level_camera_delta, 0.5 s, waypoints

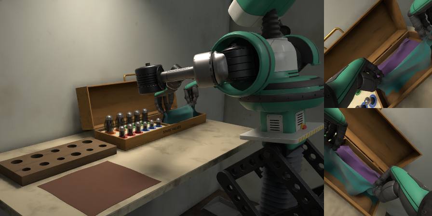R 156 326 1625, 0 100 -1, -87 1 50, 0, tips 16 33 124, 22 48 125, 3 48 126, -12 47 122, -28 49 110. L 29 334 1472, 4 100 3, 64 0 -77, 0, tips 16 -45 122, 27 -52 126, 4 -52 125, -12 -47 122, -27 -49 109. Base. Camera 1209, 0 21 98, 100 -2 0

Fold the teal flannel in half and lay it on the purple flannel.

R481520517499500501500t501517494i498490496m502495497r500500500l500500500 L482517513500500500500t502481491i493515493m501507497r500500500l500500500 B500500500
